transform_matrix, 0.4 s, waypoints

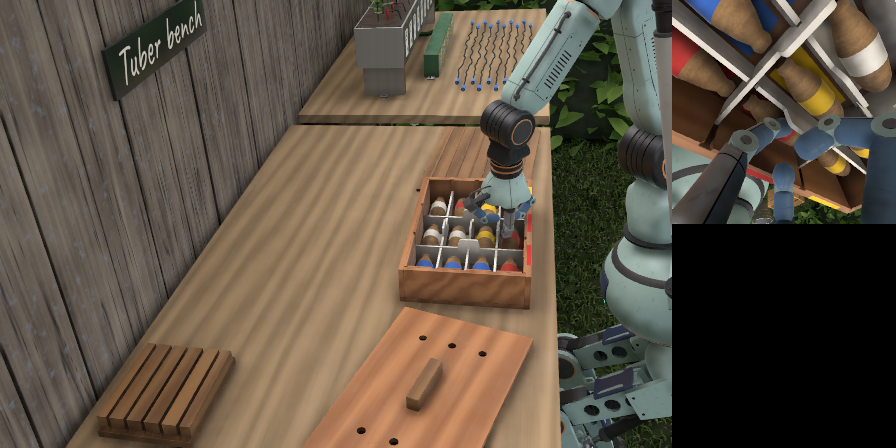R 227 160 56, 2 -14 -99, 42 -90 14, 10, tips 0 1 146, 17 9 109, -16 9 108. Base. Camera -30 1434 846, 38 -77 -50, -91 -40 -9
matrix: 0.906 0.423 0.024 0.227 0.422 -0.896 -0.138 0.160 -0.037 0.136 -0.990 0.056; gripper: 0.010; thumb: 0.000 0.001 0.146; index: 0.017 0.009 0.109; middle: -0.016 0.009 0.108
base: 0.000 0.000 0.000

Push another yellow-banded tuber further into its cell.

matrix: 0.902 0.431 0.025 0.228 0.430 -0.893 -0.135 0.156 -0.036 0.132 -0.991 0.074; thumb: 0.000 0.000 0.147; index: 0.017 0.009 0.108; middle: -0.017 0.009 0.108
